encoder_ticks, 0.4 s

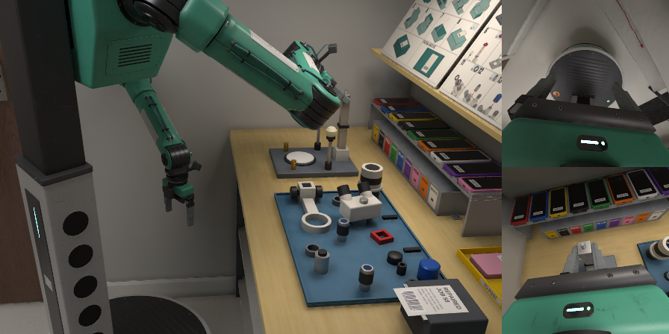R joints 48 27 -60 91 2 -94 84, 718 -236 1026, 61 -48 -63, -61 -79 1, 24. L joints 38 18 -115 88 32 -60 99, 269 46 652, 0 0 -100, 0 -100 0, 110. Torso joints 811. Base. Camera -518 -1132 1494, 62 66 -43, 73 -68 2
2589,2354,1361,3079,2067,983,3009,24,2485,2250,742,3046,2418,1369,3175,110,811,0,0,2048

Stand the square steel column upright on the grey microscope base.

2589,2353,1361,3078,2067,983,3009,39,2485,2250,742,3046,2418,1370,3174,110,811,0,0,2048
